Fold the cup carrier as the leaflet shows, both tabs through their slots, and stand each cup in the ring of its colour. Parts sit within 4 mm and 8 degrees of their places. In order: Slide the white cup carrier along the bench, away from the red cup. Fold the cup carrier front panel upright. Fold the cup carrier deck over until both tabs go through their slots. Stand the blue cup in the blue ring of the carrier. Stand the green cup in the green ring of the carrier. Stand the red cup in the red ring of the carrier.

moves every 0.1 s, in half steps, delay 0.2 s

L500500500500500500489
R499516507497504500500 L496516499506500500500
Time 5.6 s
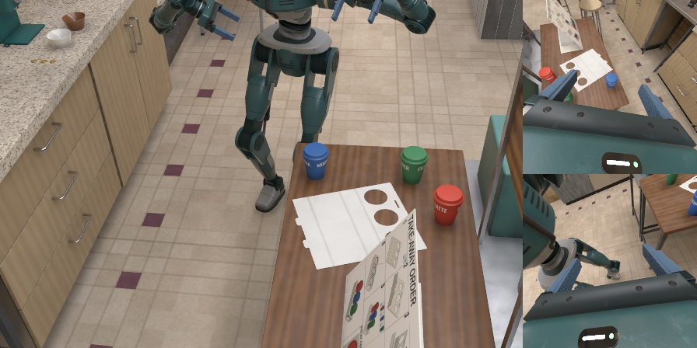C540 R464736732584554494487510401110e389752789 L555703665460554426419515556110e619732724

R496540516493510502500 L490540496513498501500
R491568527490514504500 L481572493521496501500
R488588536487518505497 L474602495530496501500
R487600540486522503500 L469620501534496502500
R487600540485524505495 L465622508535494503500
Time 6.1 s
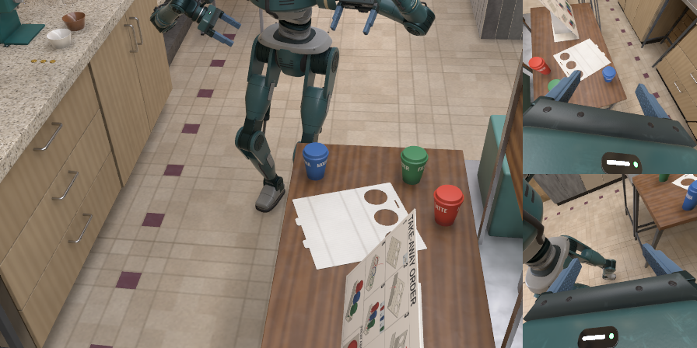C540 R462749737582555483478503403107e388757805 L552717664461564434417507556099e619735725

R487598540485522505500 L461620515537494502500
R488596538485522505500 L458618524537494502500
R490584534487518505500 L455614529534496502500
R492562526492514503500 L450610535534496502500
R495538514496508502500 L444604541534496502500
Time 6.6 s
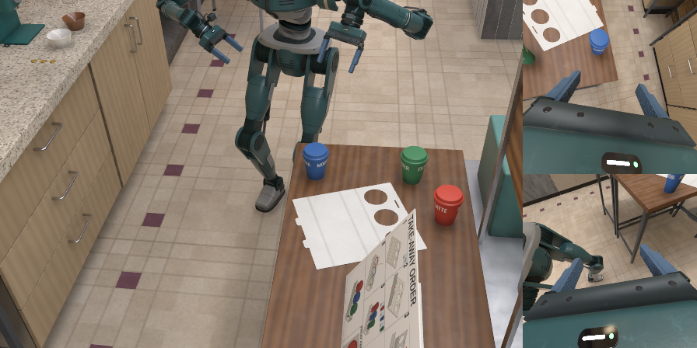C540 R458775747574554459459488410102e390754838 L541748668462581456415487551099e619739727

R497516506499504501497 L440596545533496501500
R499504501501502501497 L436588550530498501500e467534468
L429582554528498502500
L419574559527500501500
L414564562523500499500
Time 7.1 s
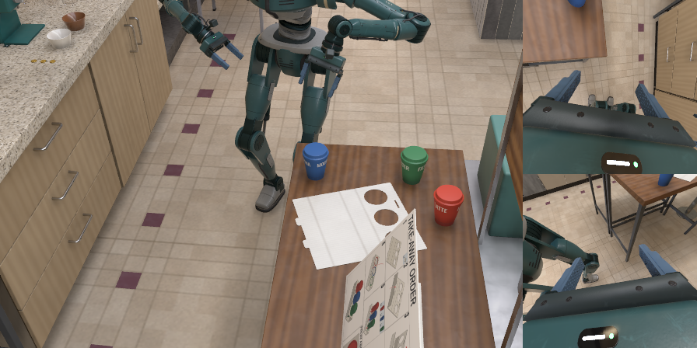C540 R458779749571554455455486412099e391752843 L522776683462591482414472542099e612744720

L407554560518502498500
L404544560517504497500
L398532558510504496500
L395520555503506494500
L391508548494506492500
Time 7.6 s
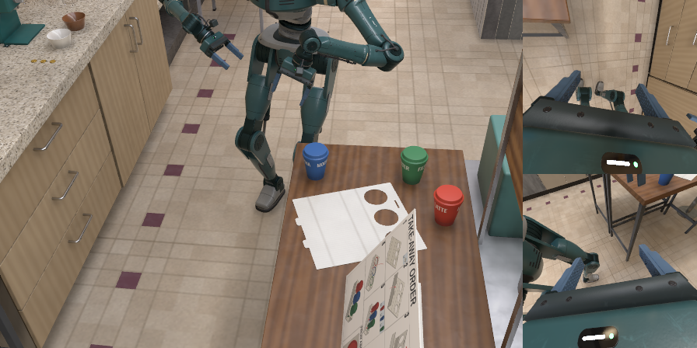C540 R458779749571554455455486412099e391752843 L500787697464593496414469540099e588764713

L389496541486506492500e368516468
L387482526471506489500e370474448
L388468504456504488500e368428430
L405458487450502491500e384406434
L431458476455500496500e412412453
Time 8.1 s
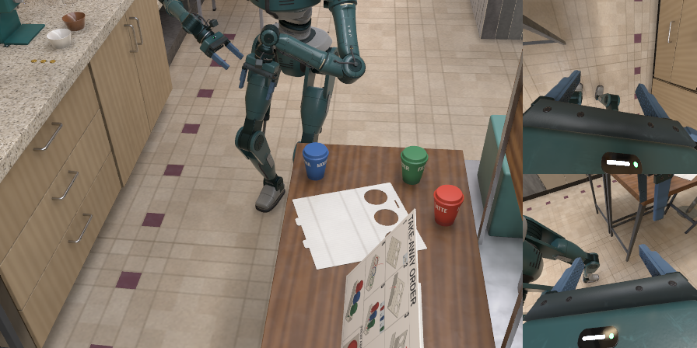C540 R458779749571554455455486412099e391752843 L470785705473594478414486549099e553762701

L461468477469498498500e447436472
L484486488e478468488
L497496497497500500500
hold
L500500500
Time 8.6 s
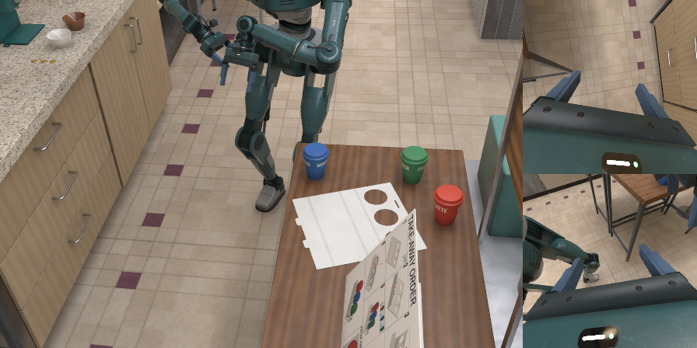C540 R458779749571554455455486412099e391752843 L460778702475587457413500550099e540748694

hold
B502498502
B503496505
B505495508
B507493510
B509491512
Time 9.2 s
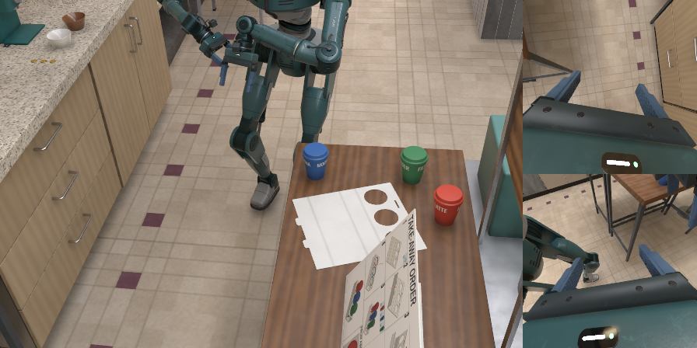C540 R457779748572554456456486411099e388752841 L459778701476587456413500549099e540748694

B511489514
B512487517
B514486519
B516484521
B517482524
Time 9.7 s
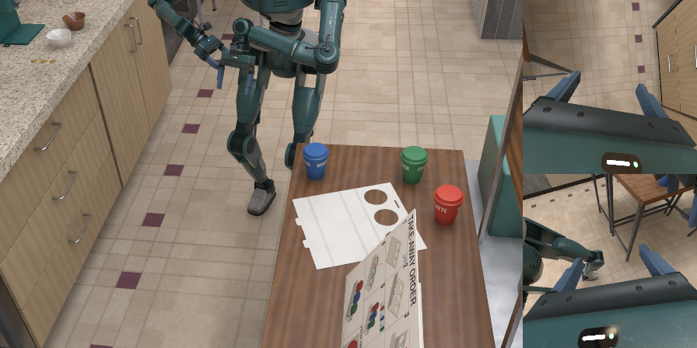C540 R452779742574554460461486409099e378752832 L457778695478587455410500544099e538748693

B519481526
L500500500 B521479528
B523478530
B524476533
B525475535
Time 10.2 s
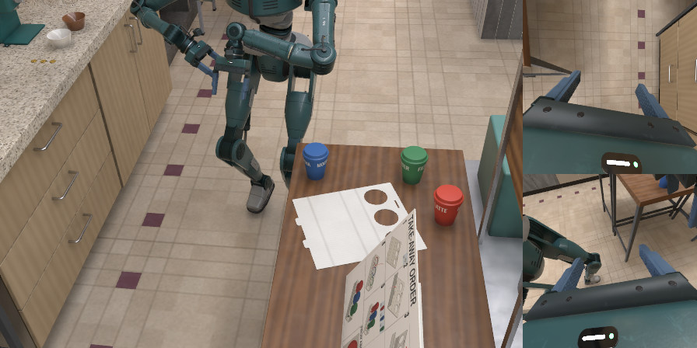C540 R444779732578554468470486405099e362752814 L454778686483587453406500535099e534748692

B526473537
B528472538
B530471540
B531470542
B532469544
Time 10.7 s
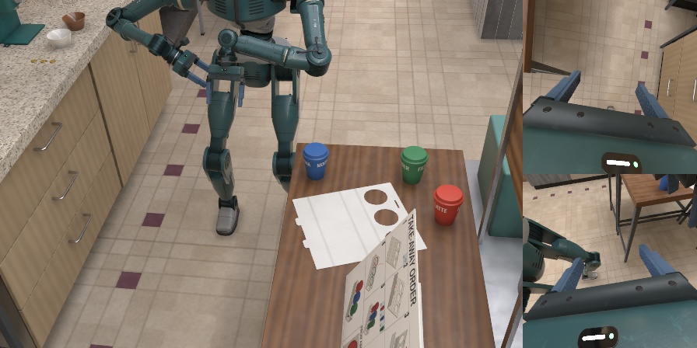C540 R435779717581554479484486402099e343752787 L451778673489587451402500522099e530748689

B534467545
B535466546
B536465548
B536465549
B537464550
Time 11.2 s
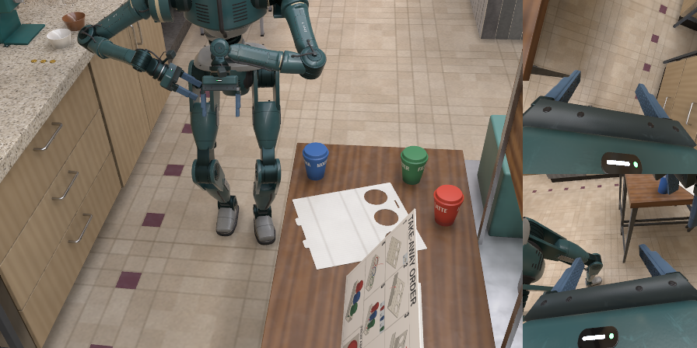C540 R426779694584554494502486401099e324752750 L450778654498587450400500503099e525748685

B538463551
B539462553
B540462554
B541462554
B541461554
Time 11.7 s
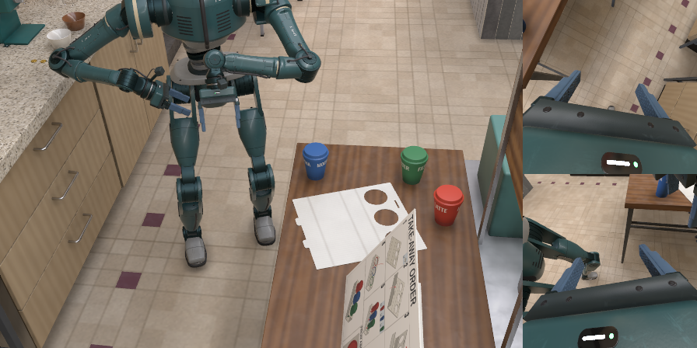C540 R421779673584554509519486403099e311752706 L452778637507587451401500486099e520748680

B541460555
B542460556
B542460556
B542460556
B542460556
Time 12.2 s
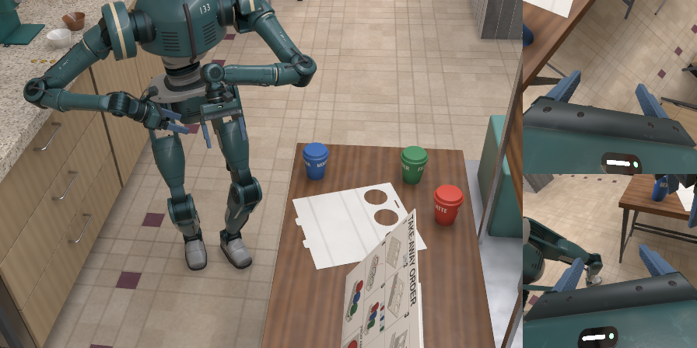C540 R421779646580554525538486409099e306752656 L458778617517587453406500466099e516748673

B542460556
B542460556
B542460556
B542460556
B541460555
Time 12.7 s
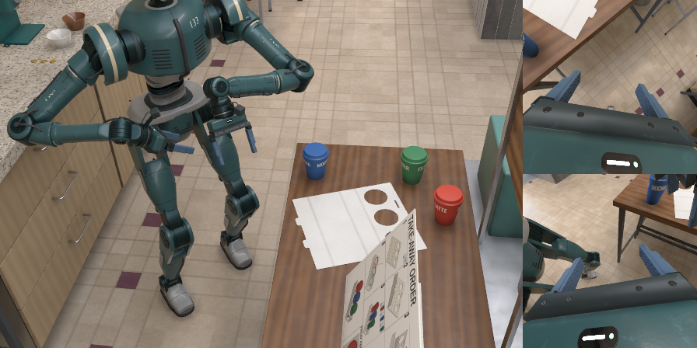C540 R426779620573554541556486418099e311752606 L469778599526587457415500448099e514748666

B541461555
B540461554
B540462553
B539462552
B539463552
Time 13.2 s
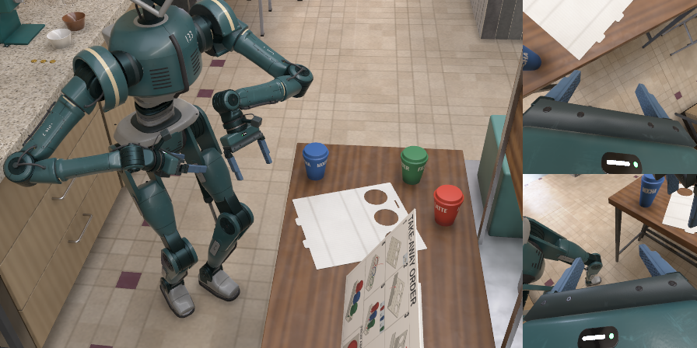C540 R436779595564554555571486431099e326752559 L482778584534587464427500432099e513748658

B537464551
B536465549
B535466547
B535466546
B534467545
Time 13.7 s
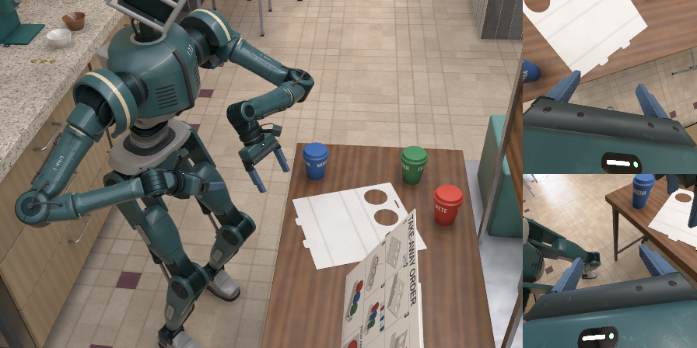C540 R450779576552554566583486445099e348752520 L497778572540587470440500420099e514748651

B532468544
B531470542
B530471540
B528472538
B527473537
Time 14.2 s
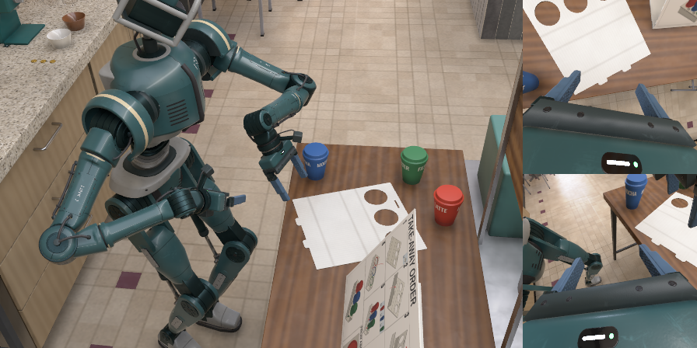C540 R464779561541554573590486459099e373752489 L511778565544587477454500411099e515748645

B525475535
B524477533
B522478530
B521479528
B519480526
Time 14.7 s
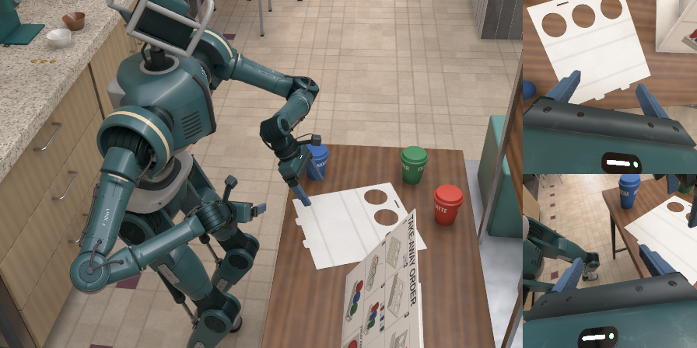C540 R477779551532554578595486471099e395752469 L523778561547587483465500406099e517748641

B517482524
B516484522
B514486519
B512488517
B510489514
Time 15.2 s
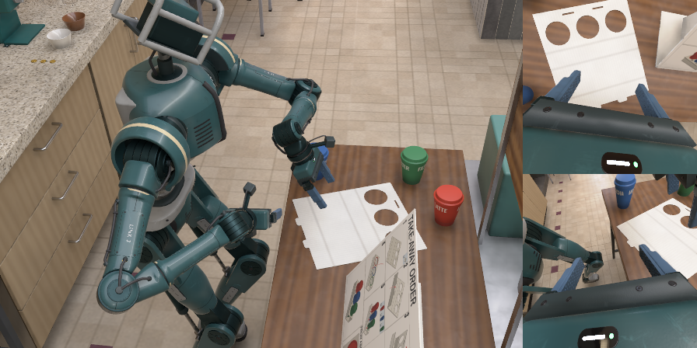C540 R486779544525554580597486479099e412752456 L531778558548587487473500404099e518748638

B509491512
B507493510
B505495507
B503496504
hold
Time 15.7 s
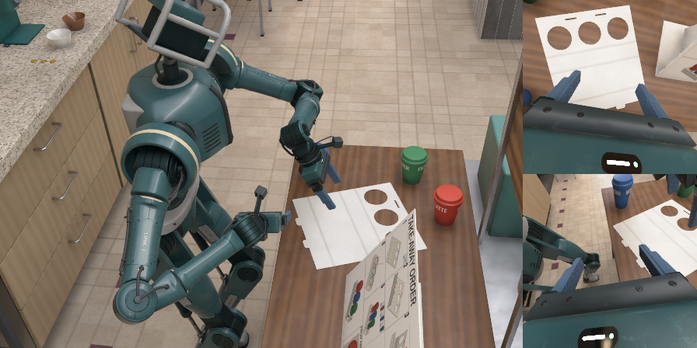C540 R491780542522554581598486483099e420752450 L536779558548587489478500403099e519748637

hold
hold
R503520497499500499486 L506528497500492503500e504492498
R508540494500498497500 L511558494502484504500e508484491
R511552491501498496500 L518586492500478506500e502498486
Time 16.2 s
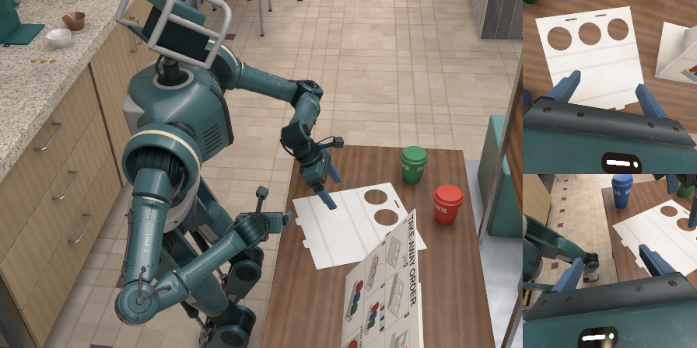C540 R491781541522554581598486483098e420753450 L536780557548587490480500402099e520747636

R511552491 L521598490500474506500e491522478
R510552490498498496500 L520598491499474507500
R511552491498498496500 L517586491500476506500
R510552493498498496500 L511564494500484503500
R510550493498500496500 L504544496499492501500
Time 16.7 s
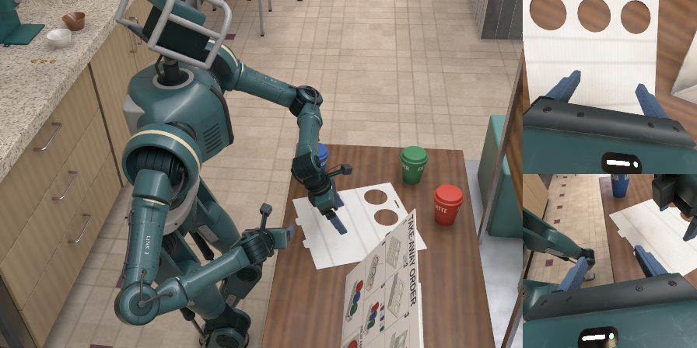C540 R494794539522554581597482485085e419758454 L541804555544590501502500400099e517752630

R508548491498500496500 L501532499
R508542491500498497500 L500526500
R506526494 L493522502500504500500
L482518502500508500500
L466520504500512503500
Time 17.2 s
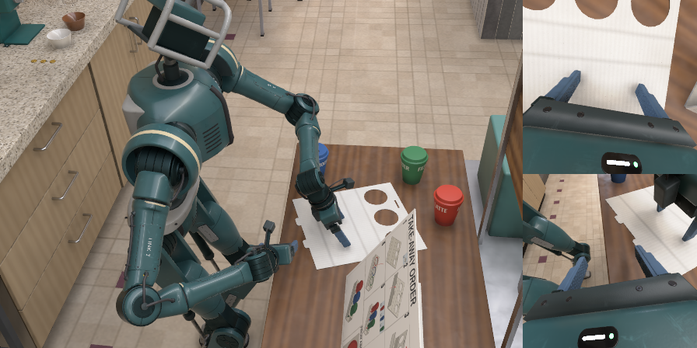C540 R496806537523553582597480486085e419763457 L542811555545589502504500400099e515755629

R503500500 L451520506499518504500
L445520506499520504500
L444520507500522506500
R500500500 L444520507500520506500
L444520507500522506500
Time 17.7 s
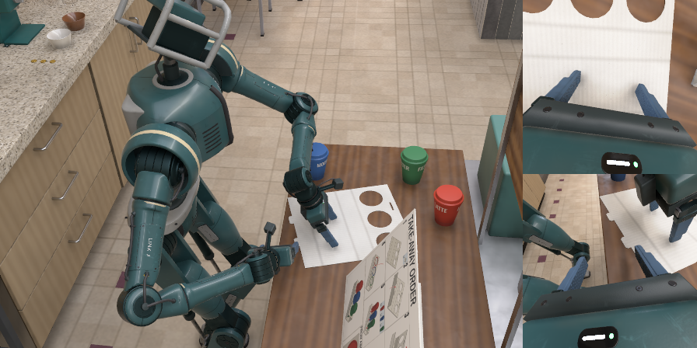C540 R497806537523553581597480486085e419763457 L532811555546589496490500400099e515756632

L441520507500522506500
L441520507502522507500
L446520507500520506500
L449520507502518507500
L465520505
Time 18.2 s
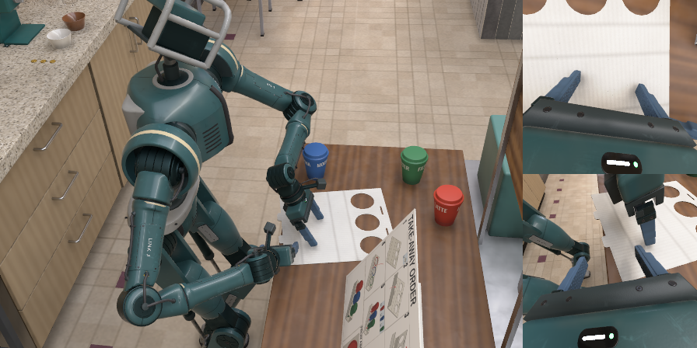C540 R496806537523553581597479486085e419763457 L521811556545589488473500404099e514757636

L480520503502506507500
hold
hold
hold
L485520505505504513500
L479520505506506520500e504496501
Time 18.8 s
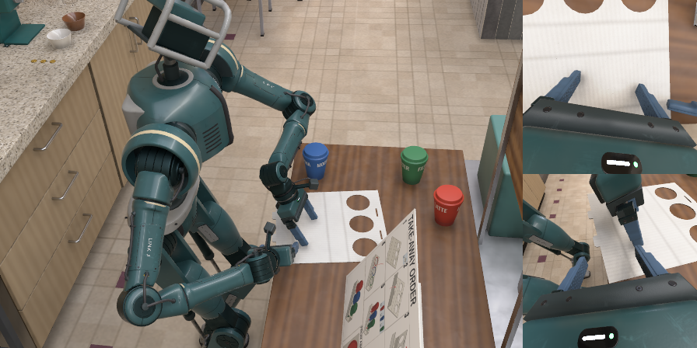C540 R496806537523553581597480486085e419763457 L517811556544589486469500405099e514758637

L473522505508508527500
L473522505509508528500
L501500499500500500500
hold
hold
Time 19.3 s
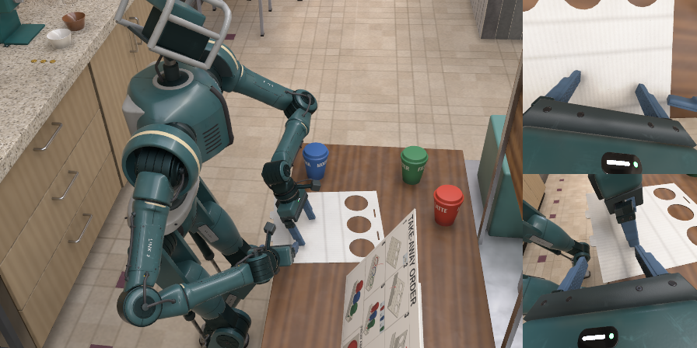C540 R496806537523553581597480486085e419763457 L515812556537592488467501406099e515757636

hold
hold
R500502500 L511498505500494500500
L520498511500488500500
L519502509500488500500
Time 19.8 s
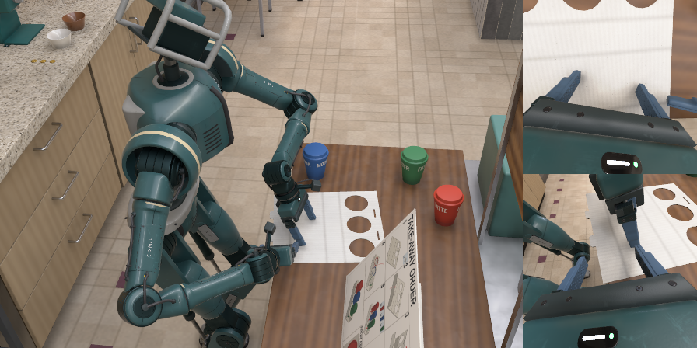C540 R497806537523553581597480486085e419763457 L517811556537592488468500405099e515756636

L509510505500492500500
L501514501
L496518502
L490518502
L483518503
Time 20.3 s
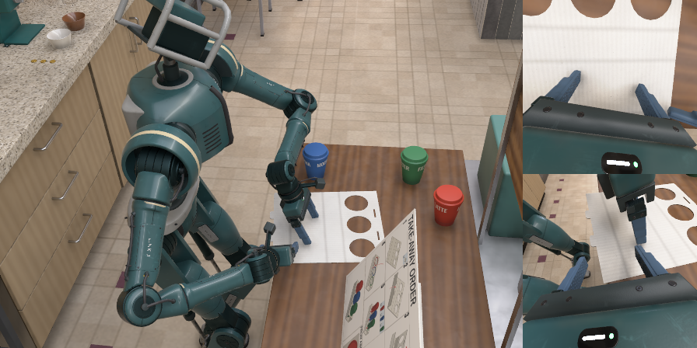C540 R496806537523553581597479486085e419763457 L519812558538592490474500404099e514757637

L482518502
hold
hold
L487518502
hold
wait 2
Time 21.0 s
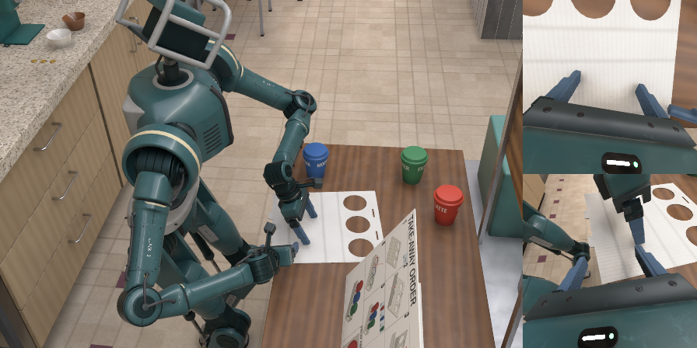C540 R496806537523553581597480486085e419763457 L518812558540591490474500403099e514757636

R507512493500492500500 L489520503
R515526487500486500500 L489522503
R517530485500484500500 L489524503
R517524488500486500500
R517514491500490500500
R518504495
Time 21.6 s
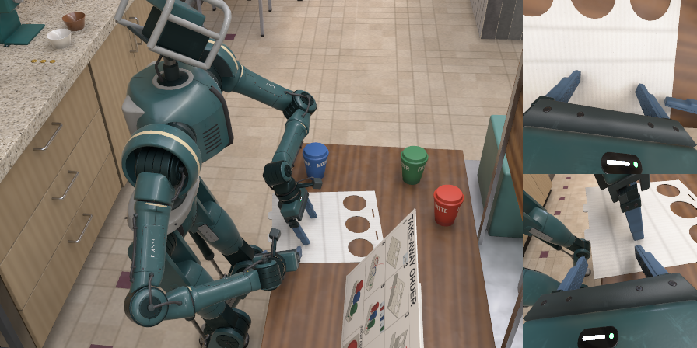C540 R499811535514553583598479496085e424767459 L518812558540591490474500403099e514757637

R516492498
R514478500
R518466498500502500500
R525462499500502500500
R532464498500502503500
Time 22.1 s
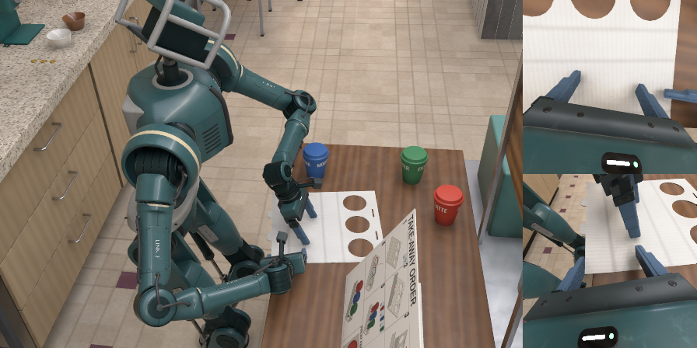C540 R501809534512553584598480499087e427767459 L518812558540591490474500403099e514757637

R538472498499502507500
R540488499499500513500
R540504499499498518500
R534518496501496520500
R527526495501494520500
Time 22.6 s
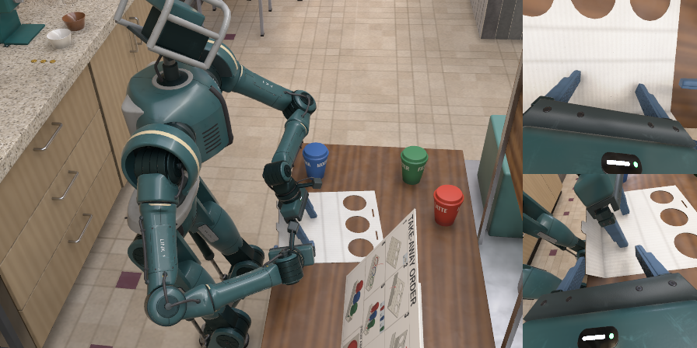C540 R508803534506554584599489500086e437767460 L518812558540591490475500403099e514757636

R520528494499494516500
R517526494498494514500
hold
R506508497
hold
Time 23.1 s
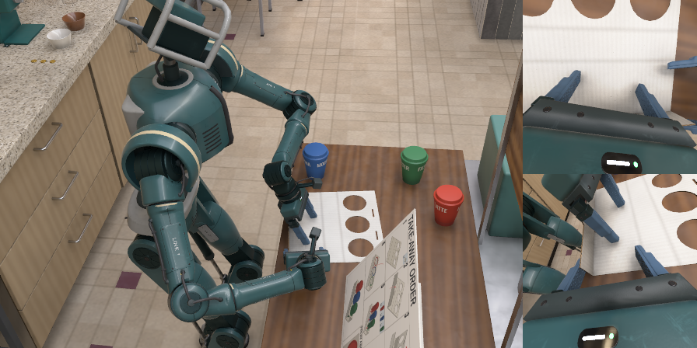C540 R513808533492554584600506505086e446770465 L518812557540591490475500403099e514757636

R506504497
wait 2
R504506498
R503512497500502500500
R503516497
R503518497 L490520502
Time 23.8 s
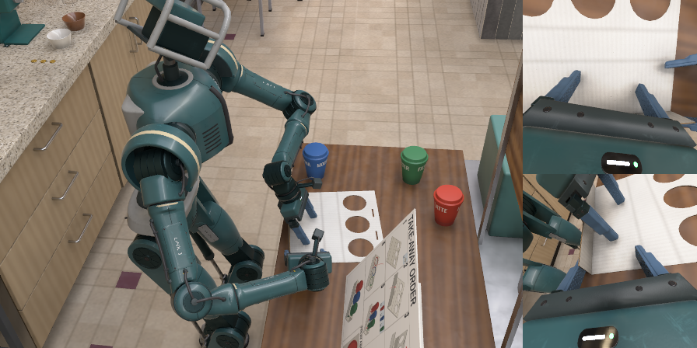C540 R513809533492554584600506505086e446770465 L518812557540591490475500403099e514757636

R503522497 L499498501500500508500
R503528497 L511476500502498513480
R503528497 L545468490503492520500
L575480483504484528468
L590494478504480534500
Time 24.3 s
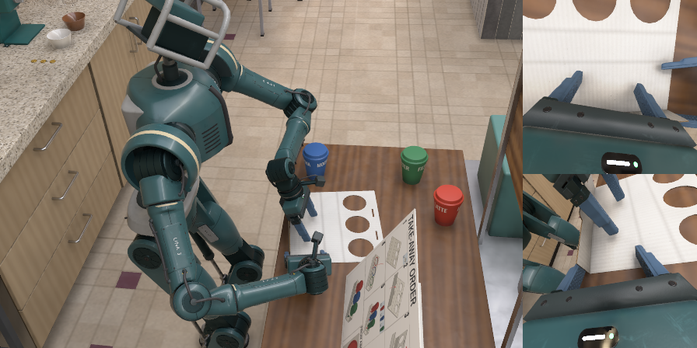C540 R513810533493552585600504505087e445771465 L521808557533594492477500403084e516755636

L591498476505480535467
L590500478504482534500
L589504479502482530500
L576512487503488520500
L558518494502494510500
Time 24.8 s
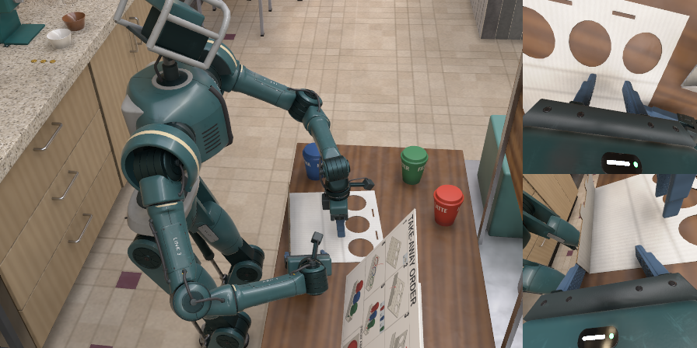C540 R513810533494552585600503505087e445771465 L544807552504600499495499400042e519749624

L534516499
hold
hold
hold
L504504498
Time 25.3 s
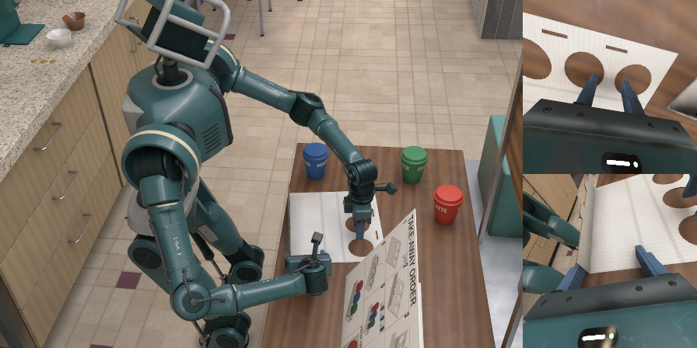C540 R513810533494552585600503505087e445771465 L551809551500600500497500400042e519748619

hold
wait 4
L504504498
hold
hold
hold
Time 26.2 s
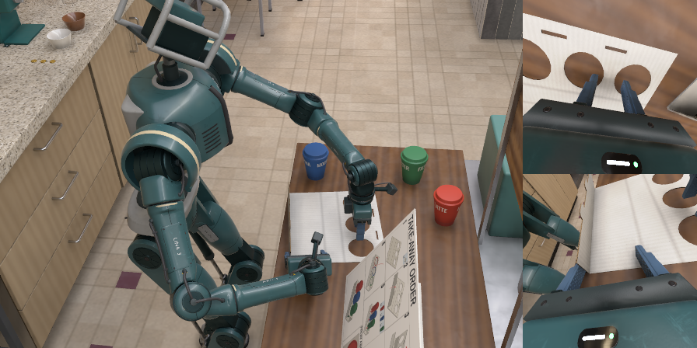C540 R513810533494552585600503505087e445771465 L552809551500600500497500400042e519748618

L503512500500500500496
L504522501500500500492
L503528503
L503524503501498501500
L503516500
hold
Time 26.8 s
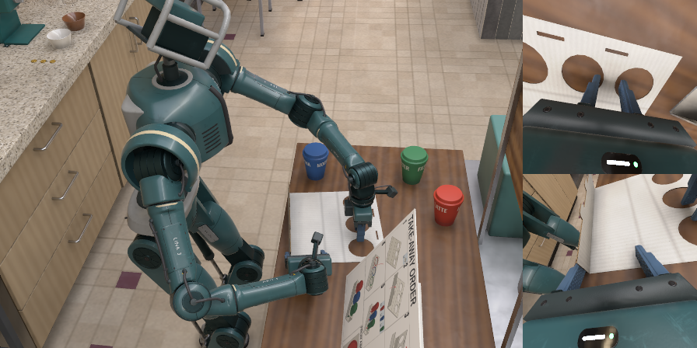C540 R513810533494552585600503505087e445771465 L552813551500600500497500400034e518749618

L503512500499500501466
hold
hold
hold
L501508499498500496500
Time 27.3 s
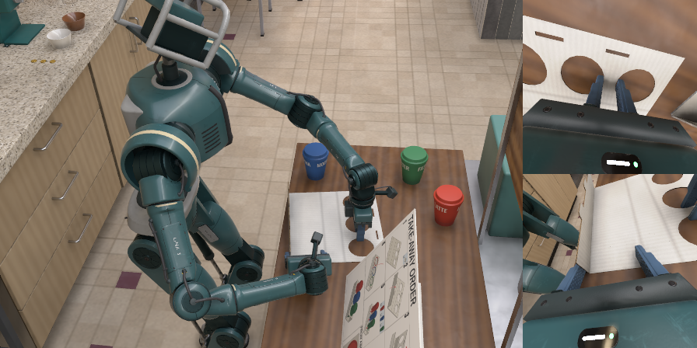C540 R513810533494552585600503505086e445771465 L552813552500600500498500400023e518749618

L500498497498500487500
L499484499499500477500
L496470499501500470500
L491462497499500466500
L487462499499500466500
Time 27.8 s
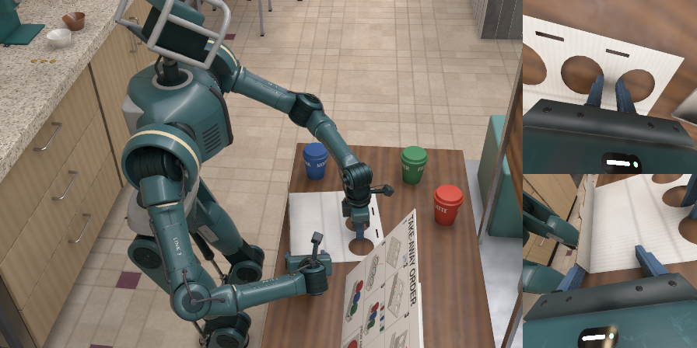C540 R513810533494552585600503506087e445771465 L552810552516599500498500400023e519749623

L483462498499502466500
L479462499501502467500
L474462498501502467500
L470466499498502468500e506488503
L466468498498502468500e508480497
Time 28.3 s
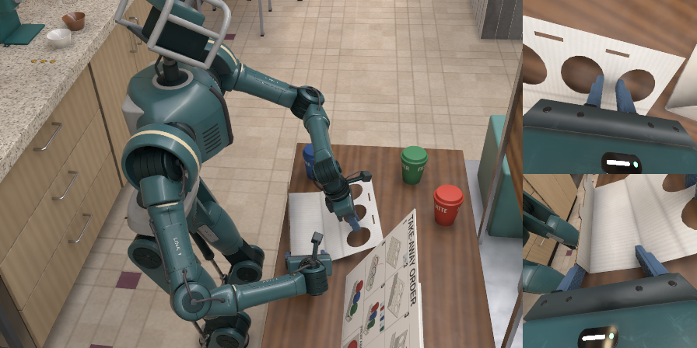C540 R513810533494552585600503506087e445771465 L549801552545589500498500400023e520747627

L463472498499500469500e511472486
L460476498501500467500e511470474
L459480500499500466500e508472466
L458486501501500467500e505476460
L458490501499500469500e500478450
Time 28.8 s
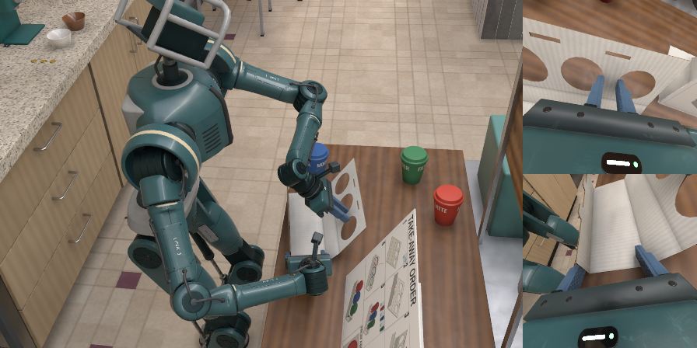C540 R513810533494552585600503505087e445771465 L541792552572569499498500400022e522740623

L463496501501500473500e497484453
L472500501501502482500e495490462
L480504501501502490512e497494475
hold
hold
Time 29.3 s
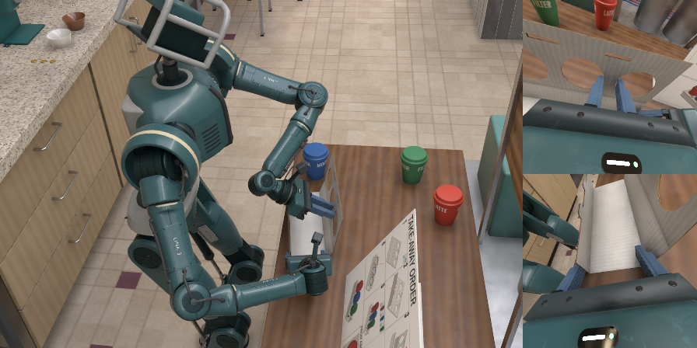C540 R513810533494552585600502505086e445771465 L531789552588548498498500400027e522736612

hold
hold
hold
L517500500497502509496e507482513
L532502498493504519492e516456524
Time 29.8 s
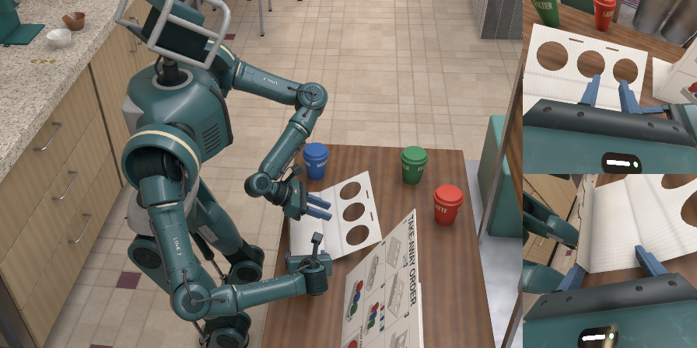C540 R514810533494552585600502505086e445771465 L531789552587548498497500400034e522736612

L545502499491504527500e521442539
L549504497491506533495e518444548
L554502496490508537500e514456560
L554502496490508537495e510468565
L554500496488508536500
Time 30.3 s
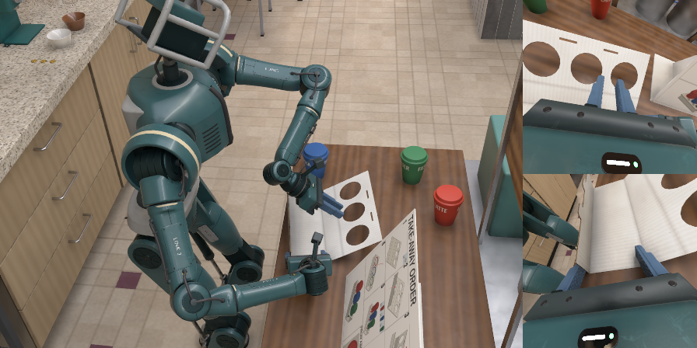C540 R514810533494552585600502505086e445771465 L542789551574567490494492401021e526724623

L552500494488508536495
L554500496488508536500
L552500497488508536497
L552498497487510537500
L552498494487510537493
